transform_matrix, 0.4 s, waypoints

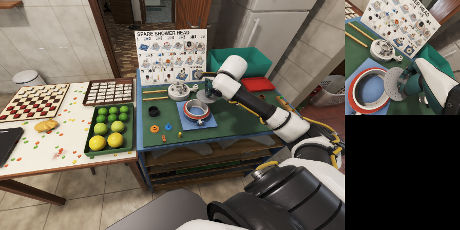R 457 -453 124, 0 -1 -100, 93 -38 1, 3, tips 15 33 124, 16 58 125, 7 45 62, -10 42 56, -22 41 51. Base. Camera 85 -44 579, 56 -33 -76, -48 -87 2
matrix: 0.379 0.925 0.004 0.457 0.925 -0.379 -0.007 -0.453 -0.004 0.007 -1.000 0.124; gripper: 0.003; thumb: 0.015 0.033 0.124; index: 0.016 0.058 0.125; middle: 0.007 0.045 0.062; ring: -0.010 0.042 0.056; little: -0.022 0.041 0.051
base: 0.000 0.000 0.000

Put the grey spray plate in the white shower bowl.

matrix: 0.338 0.941 -0.002 0.443 0.941 -0.338 0.001 -0.394 0.000 -0.002 -1.000 0.100; gripper: 0.000; thumb: 0.016 0.046 0.119; index: 0.018 0.045 0.120; little: -0.021 0.041 0.051
